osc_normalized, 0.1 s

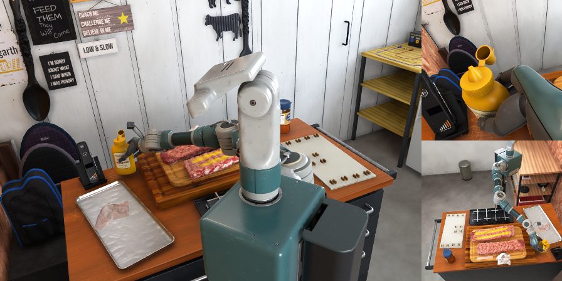R 844 -306 99, 63 46 -62, 59 -81 0, 44, tips 15 14 124, 21 73 126, 4 74 125, -13 73 122, -27 69 109. Base. Camera -207 476 826, 53 -70 -48, -82 -57 -8

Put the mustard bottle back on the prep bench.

[0.003, -0.001, -0.024, -0.005, 0.009, 0.000, 0.40, 0.000, 0.000, 0.000, 0.000, 0.000, 0.000, 0.000, 0.000, 0.000, 0.000, 0.000, 0.000, 0.000, 0.000, 0.000, 0.000, 0.000, 0.000]
